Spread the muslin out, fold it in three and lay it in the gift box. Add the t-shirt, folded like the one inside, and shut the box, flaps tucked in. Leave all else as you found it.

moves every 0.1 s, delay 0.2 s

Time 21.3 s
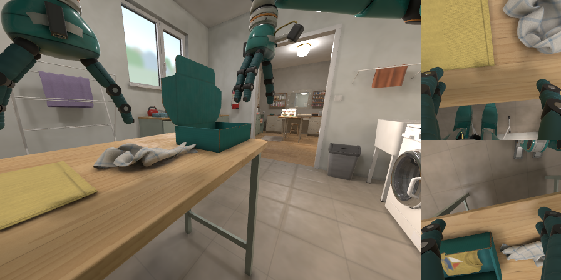C512 R531493344500600500430500428126t500425646i512574647m488574647e602449325 L449502307500600500570500572126t500575645i512426647m488426647e410458245 E455512

hold
E509500
E531500
E562500
E595500
E623500
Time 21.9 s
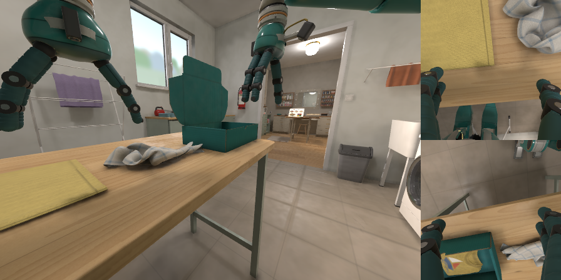C512 R539493341500600500426500433126t500425646i512574647m488574647e608449318 L455502311500600500575500567126t500575645i512426647m488426647e411458252 E459512

E641500
E646499
E638499
E619500
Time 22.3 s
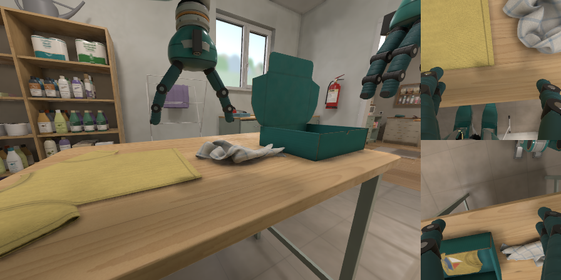C512 R590493308500600500402500479126t500425646i512574647m488574647e639449253 L502502323500600500598500520126t500575645i512426647m488426647e434458294 E489512

E589500
E553500
hold
hold
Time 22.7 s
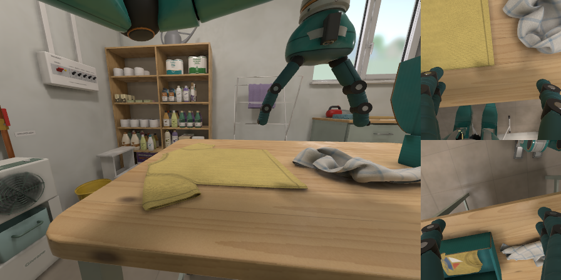C512 R617493256500600500404500528126t500425646i512574647m488574647e634449185 L547502312500600500596500471126t500575645i512426647m488426647e474458319 E517512

hold
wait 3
E498500
E482502
E453506
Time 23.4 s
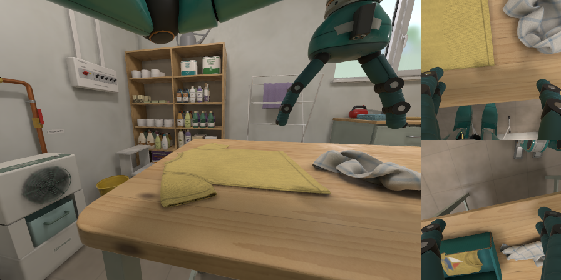C512 R619493250500600500406500534126t500425646i512574647m488574647e631449178 L552502310500600500594500466126t500575645i512426647m488426647e479458320 E520511

E418511
E390514
E377516
E382515
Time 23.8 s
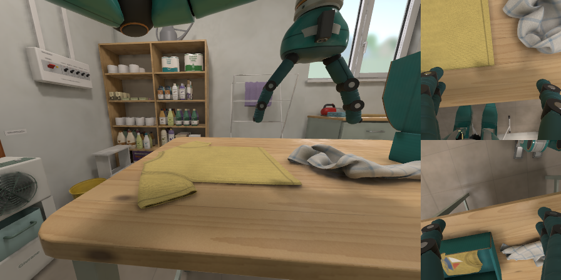C513 R614492269500600500402500518126t500425646i512574647m488574647e638448200 L538502317500600500598500482126t500575645i512426647m488426647e464457315 E511513

E404513
E439508
hold
hold
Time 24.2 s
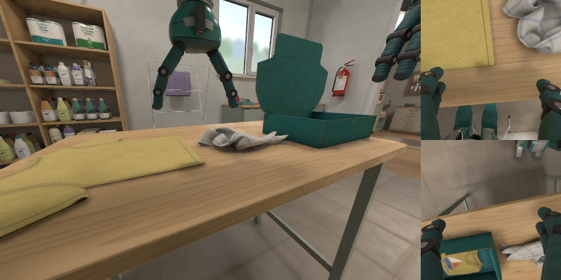C517 R581491317500600500405500468126t500425646i512574647m488574647e635447268 L491501323500600500595500531126t500575645i512426647m488426647e428456286 E482516

hold
hold
hold
hold
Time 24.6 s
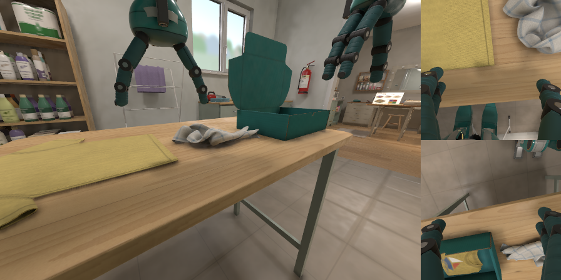C518 R571490325500600500409500459126t500425646i512574647m488574647e630447282 L482500321500600500591500541126t500575645i512426647m488426647e422456278 E476517

hold
R500495500e501500501 L500495500e501495499
R500487499501500500500e501496502 L500486500501500500500e502485497
R500478499e501487501 L500477500e503475494
R500473499501500501500e500481500 L500472499501500501500e505470493
R500471500e500479499 L501469499e506469492
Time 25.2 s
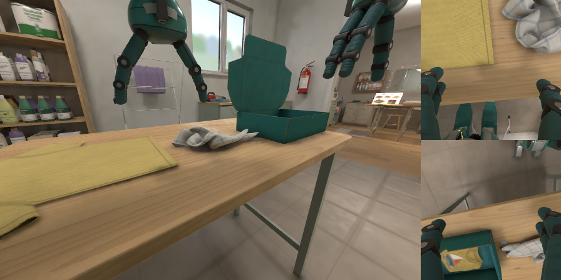C518 R571490324500600501409500458126t500425646i512574647m488574647e631450282 L482499321500600501591499541126t500575645i512426647m488426647e422456277 E476517

R500475499e500477498 L501474499e506472492
R500479499501500500500e500474496 L500479500501500500500e505475491
R500480500e500471494 L499480500e506475489
R500479500e499466492 L499480500e508473487
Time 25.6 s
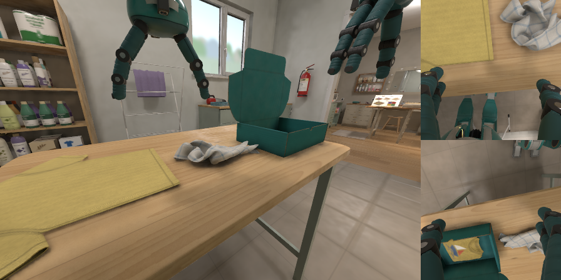C518 R572489323499600501409500459126t500425646i512574647m488574647e631452280 L483498319499600502591500541126t500575645i512426647m488426647e425454272 E476517

R500480500e498460490 L500481500e511473486
R500486500499500499500e495454488 L500487500499500500500e513477486
R499493502498500499500e491450487 L500496501498500499500e514485486
R499502502e491467493 L499505501498500499500e508496493
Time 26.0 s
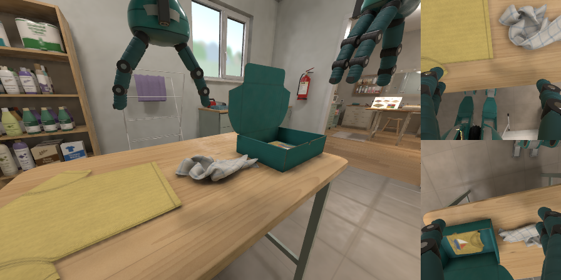C518 R573493322499600502409500459126t500425646i512574647m488574647e631450276 L483502318499600502591500541126t500575645i512426647m488426647e429456266 E476517

R500503502499500500500 L499507501
hold
L501495501501500500500
R500498499
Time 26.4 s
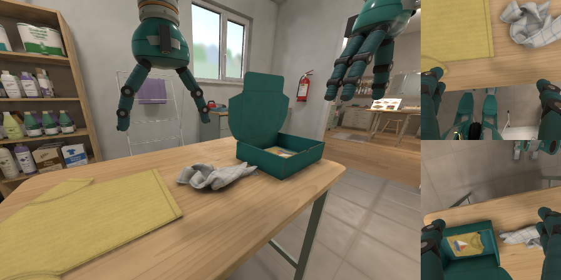C518 R573499322501600499409500458126t500425646i512574647m488574647e628441273 L483510318500600499591500541126t500575645i512426647m488426647e434458263 E476517

hold
B501498501
B502494502
B503489503
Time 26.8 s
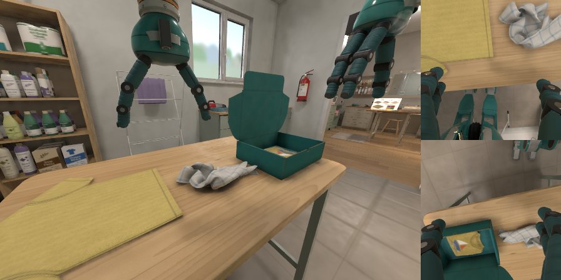C518 R572499322500600500409500458126t500425646i512574647m488574647e628442273 L483509318501600500591500541126t500575645i512426647m488426647e433458263 E476517

B505485504
B506482505
B507479506
B508475507
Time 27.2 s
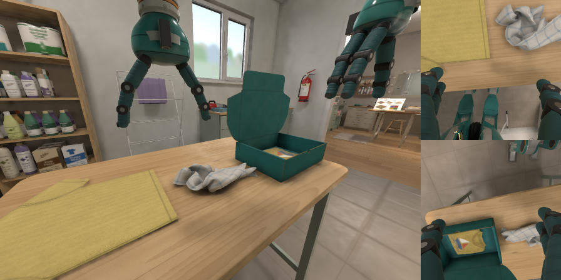C518 R573499322500600500409500458126t500425646i512574647m488574647e628442272 L483508318501600500591499541126t500575645i512426647m488426647e433458262 E476517

L500499500 B510472508
B511470509
B511467510
B511465510
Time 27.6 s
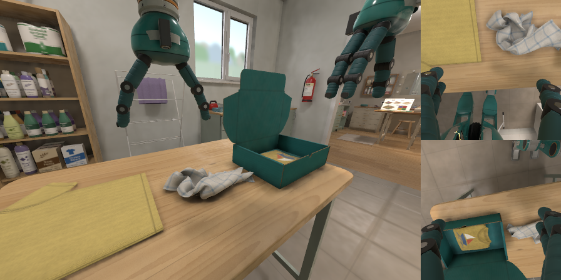C518 R573499322500600500409500458126t500425646i512574647m488574647e627442271 L483508318500600500591500541126t500575645i512426647m488426647e432458262 E476517

B512464510
B513463511
B513462511
B513462511
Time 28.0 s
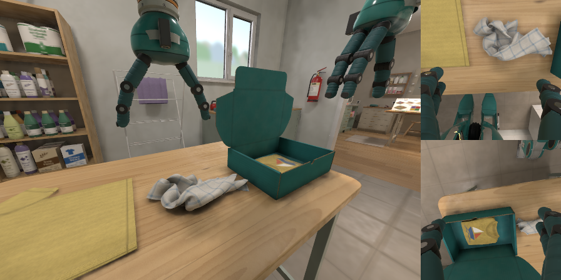C518 R573499322500600500409500458126t500425646i512574647m488574647e627442271 L483508318500600500591500541126t500575645i512426647m488426647e432458261 E476517

B513462511
B513463511
B512464511
B512465510
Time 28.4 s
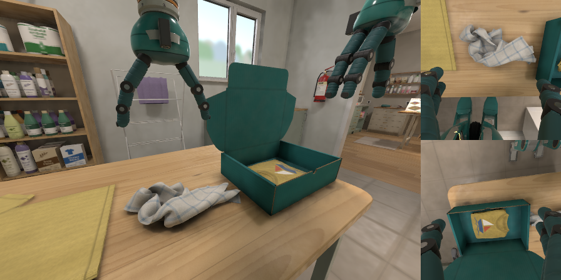C518 R573499322500600500409500458126t500425646i512574647m488574647e627442271 L483508318500600500591500541126t500575645i512426647m488426647e432458261 E476517

B511467509
B510470509
B509473508
B508476507
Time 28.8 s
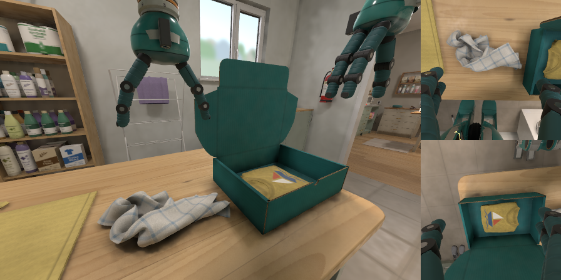C518 R573499322500600500409500458126t500425646i512574647m488574647e627442271 L483508318500600500591500541126t500575645i512426647m488426647e432458261 E476517

B507479506
B506482505
B505486504
B503490503
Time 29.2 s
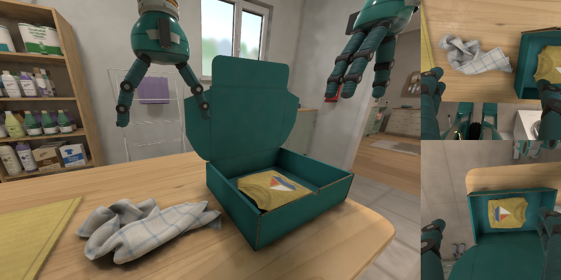C518 R573499322500600500409500458126t500425646i512574647m488574647e628442272 L483508318500600500591500541126t500575645i512426647m488426647e432458262 E476517

B502494502
hold
hold
hold
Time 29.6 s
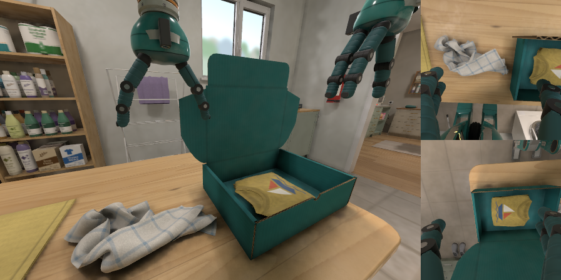C518 R573499322500600500409500458126t500425646i512574647m488574647e628442272 L483508318500600500591500541126t500575645i512426647m488426647e433458262 E476517

E512511
E536534
E561557
E571567
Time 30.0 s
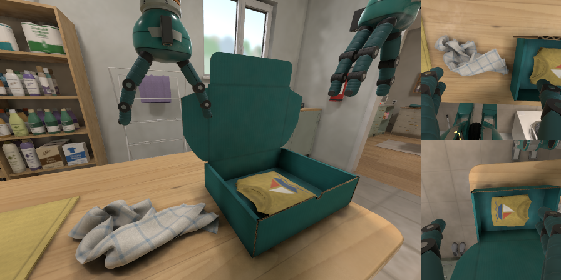C519 R575498320500600500408500461126t500425646i512574647m488574647e629441270 L485508319500600500592500539126t500575645i512426647m488426647e434457264 E477518

E558554
hold
hold
hold
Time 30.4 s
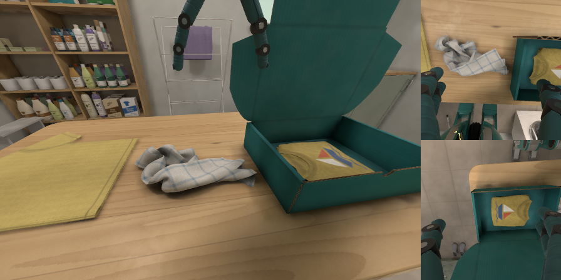C533 R596493299500600500401500487126t500425646i512574647m488574647e635436235 L510503321500600500599500513126t500575645i512426647m488426647e446452282 E493533

hold
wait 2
Lt500499500i500501500m500501500
L499503499500496500500t500491500i500509500m500509500
L498506497500492500500t500488500i500512500m500512500
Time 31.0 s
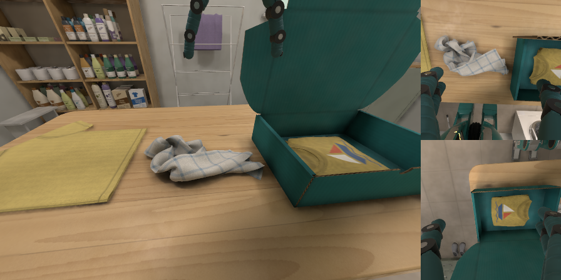C535 R599492296500600500401500490126t500425646i512574647m488574647e636436231 L512502321500600500600500510126t500575645i512426647m488426647e447451284 E494534

L496509496500489500500t500489500i500511500m500511500
L495511496500486500500t500492500i500511500m500511500
L496513496500485500500t500493500i500511500m500511500
L496515496500485500500t500494500i500511500m500511500
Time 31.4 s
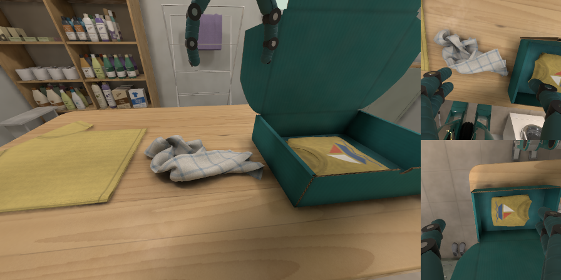C535 R599492296500600500401500490126t500425646i512574647m488574647e636436231 L511505320500600500597500523107t500563646i512438647m488438647e446452284 E494534

L497519497500486500500t500494500i500511500m500511500
L499522498500488500500t500494500i500511500m500511500
L500523499500490500500t500493500i500511500m500511500
L501523500500492500500t500492500i500511500m500511500
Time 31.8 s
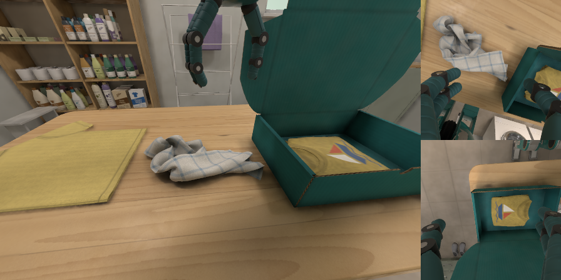C535 R599492296500600500401500490126t500425646i512574647m488574647e636436231 L510512318500600500590500543087t500555646i512452647m488452647e443456285 E494534

L501523501500493500500t500491500i500512500m500512500
L501522501500494500500t500491500i500512500m500512500
L502523501500495500500t500491500i500506500m500506500
L503523501500495500500t500491500i500506500m500506500
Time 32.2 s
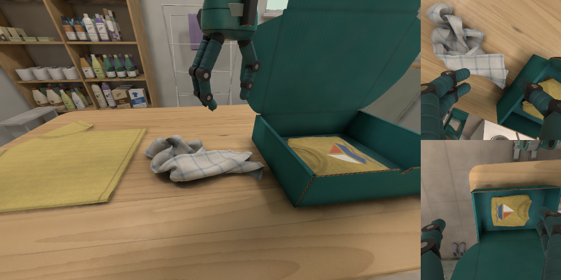C535 R599492296500600500401500490126t500425646i512574647m488574647e635436231 L510522318500600500584500554064t500546646i512465647m488465647e443461285 E494534

L503523501500496500500t500489500
L503522501500497500500t500495500i500501500m500502500
L504522502501497500500t500491498i500509498m500509498
L505522502t500496500i500501500m500501500
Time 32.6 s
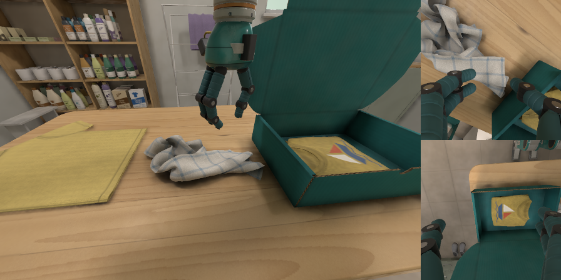C535 R599492296500600500401500490126t500425646i512574647m488574647e635436231 L511532319500600500580500560046t500535646i512472647m488472647e444466285 E494534

L506522502500498500500t500491498i500506499m500506499
L505521502t500498500i500497500m500497500
L504515503i500498500m500498500
L503510502
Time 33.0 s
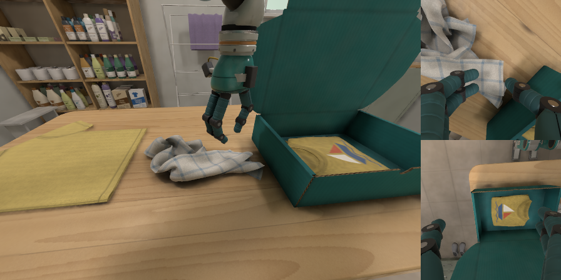C535 R599492296500600500401500490126t500425646i512574647m488574647e636436231 L513542319500600500578500562034t500527645i512476646m488476646e448472285 E494534

hold
hold
hold
L500503500
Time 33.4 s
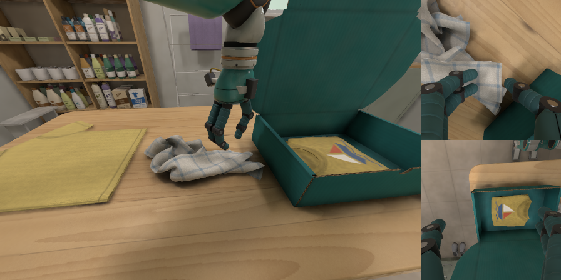C535 R599492296500600500401500490126t500425646i512574647m488574647e636436231 L514546320500600500578500562037t500528645i512473646m488474646e450475285 E494534

L500506501
L500509502
L500510502
L500511502
L500512501
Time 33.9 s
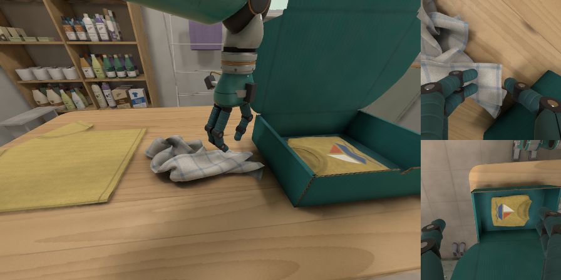C535 R599492296500600500401500490126t500425646i512574647m488574647e636436231 L514548320500600500578500562037t500528645i512473646m488474646e450476285 E494534

L499512501
L500511501
L500508501
L500506500
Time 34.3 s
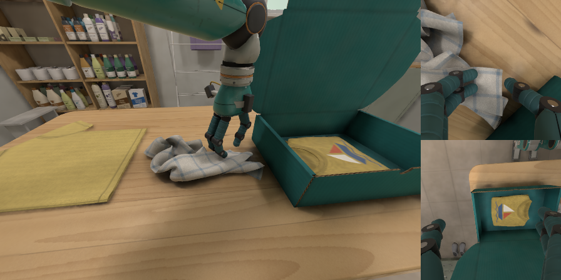C535 R599492296500600500401500490126t500425646i512574647m488574647e636436231 L514553321500600500578500562037t500528645i512473646m488474646e451479284 E494534

hold
hold
Lm500499501
Lm500498501
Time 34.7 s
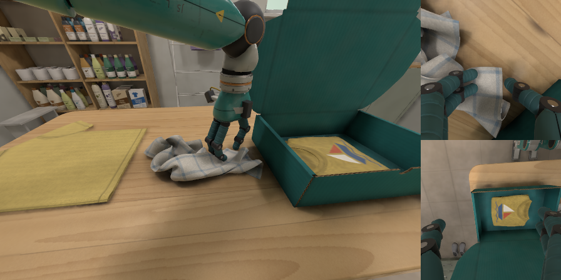C535 R599492296500600500401500490126t500425646i512574647m488574647e635436231 L514555321500600500578500562037t500528645i512473646m488474646e452480284 E494534

hold
L500502500
Lm500498501
L500503500
L500504500
hold
L499505500
hold
Lm500498502
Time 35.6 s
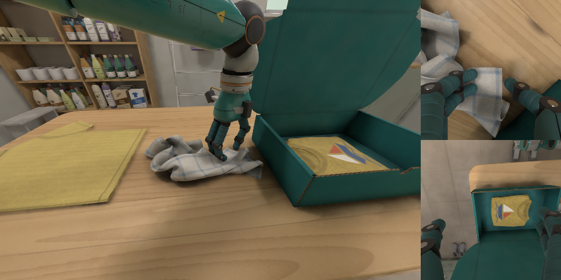C535 R599492296500600500401500490126t500425646i512574647m488574647e635436231 L514556321500600499578500562037t500528645i512473646m488473646e452480284 E494534

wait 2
L500504500t500496500i500504500m500503501
Lm500504500
Lt500496500i500504500
Lt500496500i500504500
Lt500496500i500504500m500503501
Lt500496500i500504500m500498501
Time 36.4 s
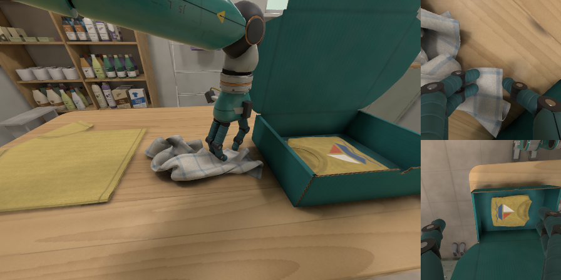C535 R599492296500600500401500490126t500425646i512574647m488574647e636436231 L514556321500600499578501562031t500524645i512477646m488475646e452480284 E494534

Lt500496500i500504500
Lt500496500i500504500
Lt500496500i500504500
Lt500496500i500504500m500498501
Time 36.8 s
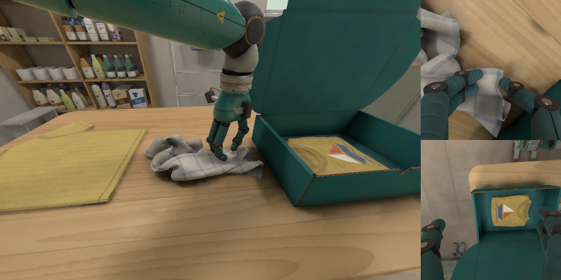C535 R599492296500600500401500490126t500425646i512574647m488574647e636436231 L514556321500600499578501562024t500520645i512481646m488475645e452480284 E494534

Lt500496500i500504500
Lt500496500i500504500
Lt500496500i500505500
Lt500496500i500505500
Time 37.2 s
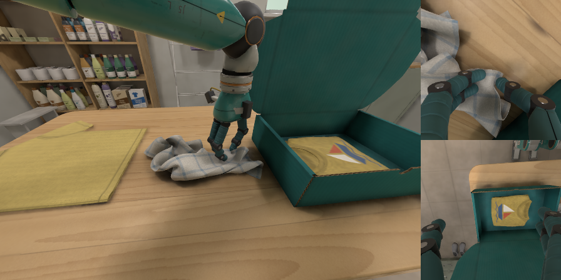C535 R599492296500600500401500490126t500425646i512574647m488574647e636436231 L514556321500600499578501562019t500516645i512485646m488475645e452480284 E494534

Lt500496500i500505500
Lt500496500i500505500
Lt500496501i500505500
Lt500496500i500506499
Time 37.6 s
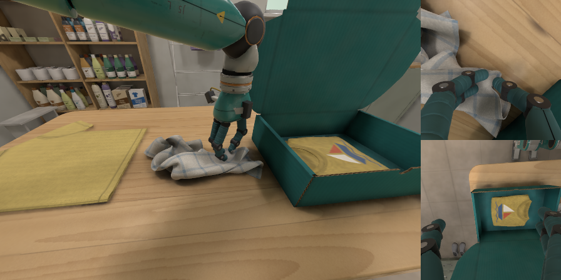C535 R599492296500600500401500490126t500425646i512574647m488574647e636436231 L514556321500600500578500562011t500510645i512489647m488475645e452480284 E494534

Lt500495500
Lt500494500i500506500
hold
Lt500497499i500503499m500500501
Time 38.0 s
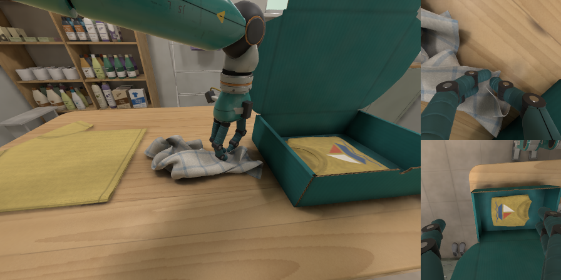C535 R599492296500600500401500490126t500425646i512574647m488574647e636436231 L515556321500600500578500562005t500506646i512493647m488475645e452480284 E494534

Lt500490495i500509496m500507500
Lt500484491i500513494m500511498
Lt500483490i500515493m500513497
L500503500t500487493i500513494
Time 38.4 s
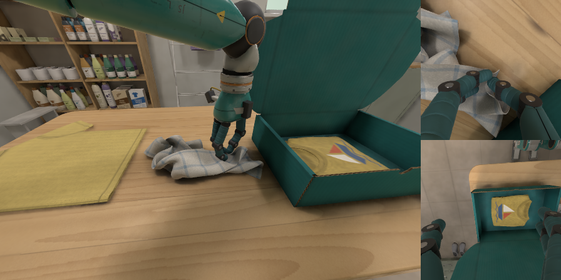C535 R599492296500600500401500490126t500425646i512574647m488574647e636436231 L515556321500600500578500562000t500502645i512495647m488476646e452480284 E494534

Lm500505499
L500501500i500512495
hold
Lt500490495i500513495m500503500
Li500513494
hold
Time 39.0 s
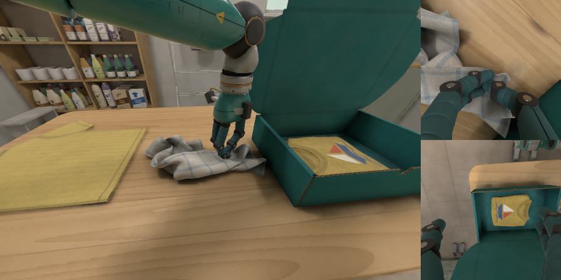C535 R599492296500600500401500490126t500425646i512574647m488574647e636436231 L514556321500600500578500562000t500496643i512497646m488486644e452480284 E494534

Lt500490494i500514494m500504499
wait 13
L500500500
L500498500
L500495500
L500493500
L500493500
L500493500
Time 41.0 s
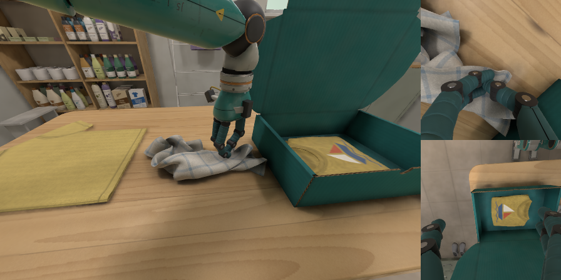C535 R599492296500600500401500490126t500425646i512574647m488574647e636436231 L514555321500600500578500562000t500496643i512497647m488487644e452480284 E494534

L500492500
L500493500t500497496i500510495m500501500
L500495500t500503499i500504497m500496501
L500497500t500507501i500501499m500493502
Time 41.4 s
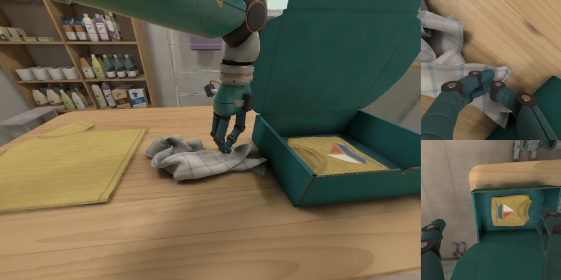C535 R599492296500600500401500490126t500425646i512574647m488574647e636436231 L514551321500600500578500562000t500496643i512497647m488487644e451478284 E494534

hold
Lt500504501i500499500m500496501
hold
hold
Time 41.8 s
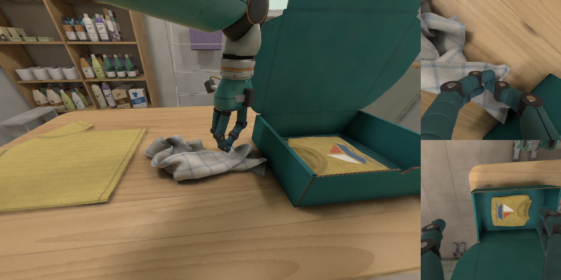C535 R599492296500600500401500490126t500425646i512574647m488574647e636436231 L514550321500600500578500562000t500500643i512498646m488482646e451477284 E494534

Lt500503501
Lt500504501i500498501
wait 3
Li500497501
Lt500504501
hold
hold
R498501500500498500500t500504500i500496500m500496500 Li500496501
R495502499500497500500t500512500i500488500m500488500 Lt500508502i500494502m500502501
R493504498500495500500 Lt500507502i500494502m500503501
